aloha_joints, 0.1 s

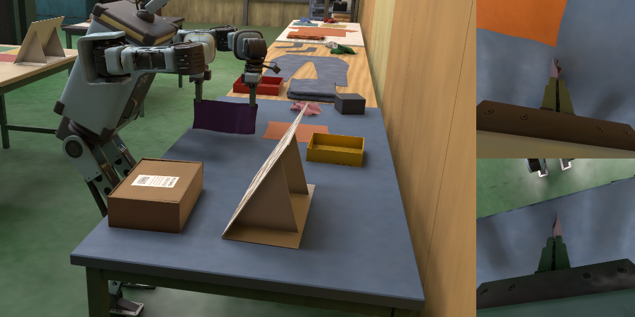R joints 122 23 -89 127 97 -90 105, 334 -52 140, 0 -1 -100, 2 100 -1, 2. L joints 121 -2 -91 63 95 -91 -116, 545 -58 141, 0 0 -100, -3 -100 0, 2. Torso joints 416. Base. Camera 823 -2097 662, -15 93 -34, 98 17 3
[2.107, -0.038, -1.583, 1.104, 1.659, -1.596, -2.028, 0.02, 2.137, 0.406, -1.548, 2.211, 1.698, -1.569, 1.829, 0.02, 0.416, 0.000, 0.000, 0.000]

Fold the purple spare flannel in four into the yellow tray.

[2.102, -0.133, -1.573, 0.988, 1.651, -1.605, -2.038, 0.04, 2.133, 0.502, -1.542, 2.267, 1.705, -1.581, 1.784, 0.04, 0.417, 0.000, 0.000, 0.000]
